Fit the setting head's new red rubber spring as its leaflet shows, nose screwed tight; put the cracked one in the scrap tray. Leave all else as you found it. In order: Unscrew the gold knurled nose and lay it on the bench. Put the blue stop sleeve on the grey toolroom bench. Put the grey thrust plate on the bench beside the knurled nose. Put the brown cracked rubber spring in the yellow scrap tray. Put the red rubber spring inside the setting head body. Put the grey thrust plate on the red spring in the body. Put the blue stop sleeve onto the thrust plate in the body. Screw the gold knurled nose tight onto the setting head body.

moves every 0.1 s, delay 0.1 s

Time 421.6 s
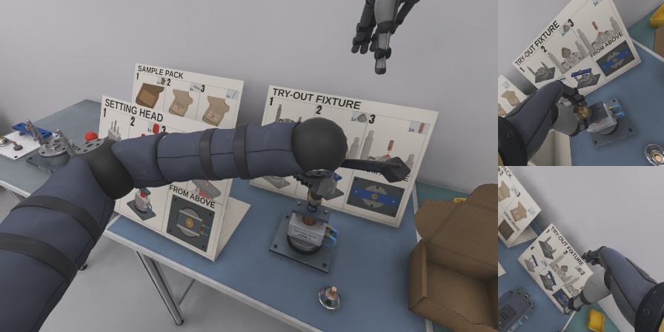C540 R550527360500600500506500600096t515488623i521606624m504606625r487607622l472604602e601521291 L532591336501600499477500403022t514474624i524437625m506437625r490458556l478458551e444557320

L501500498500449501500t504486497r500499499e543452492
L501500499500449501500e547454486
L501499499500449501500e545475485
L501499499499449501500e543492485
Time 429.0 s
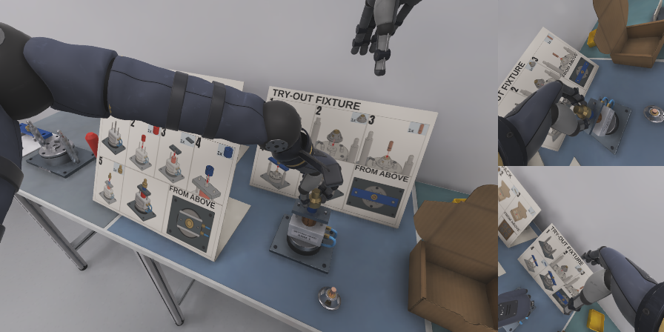C540 R550528360500600500506500600096t515488623i521606624m504606625r487607622l472604602e601521291 L532591336500600500418500443022t514473624i523436626m505436625r490458556l478459551e436517311

L501500499500455501500
L501500499500450501500
L501500499501448501500
L502500499501447501500e543518502
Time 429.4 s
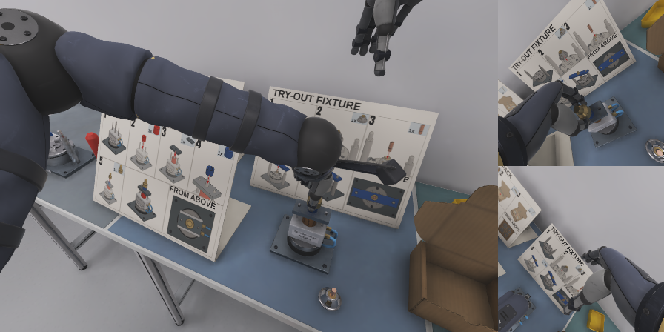C540 R550528360500600500506500600096t515488623i521606624m504606625r487607622l472604602e601521291 L532591336501600499470499404022t514473624i523436626m505436625r490458556l478459551e448516311

L502499500501446501500e540545511
L501500500500446500500t505488497i499508497r500499500e539554510
L501500500500447500500
L501500499500447501500
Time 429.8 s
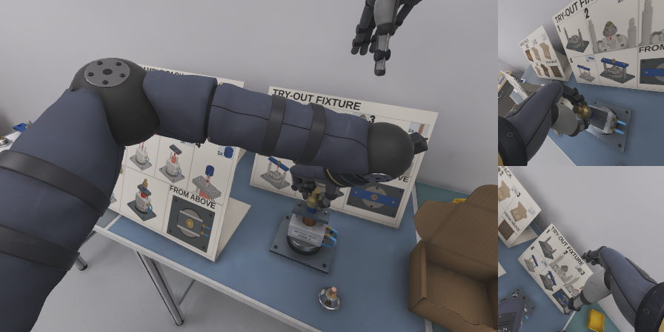C540 R550528360500600500506500600096t515488623i521606624m504606625r487607622l472604602e601521291 L532591336501600500548499412022t513474624i523436625m505437625r490458556l478459551e465530313

L502500499500454501500e535509488
L502499500500467501500i499506498m501504498e526497487
L501499500500480500500t502495499i500504499m500502499e517494491
L501499500500489500500t500501500i500501500m500501500
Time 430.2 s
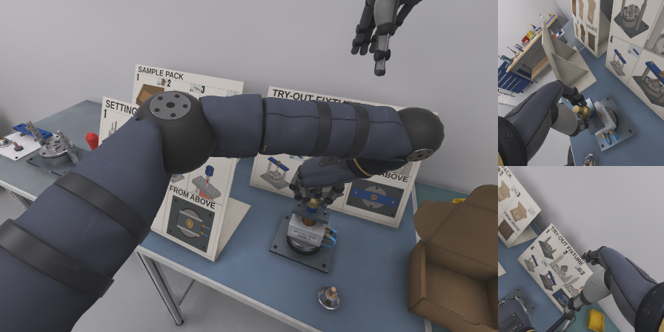C540 R550528360500600500506500600096t515488623i521606624m504606625r487607622l472604602e601521292 L532591336500600500593500463022t515473624i523435625m506436625r490457556l478458551e479534309

L501500500500495500500t500502500i500499500m499499500
L501500500t500503500i499498500m500498500
Lt500504500i499496500m500497500
Lt500504500i500494500m500494500r500501502l500501501
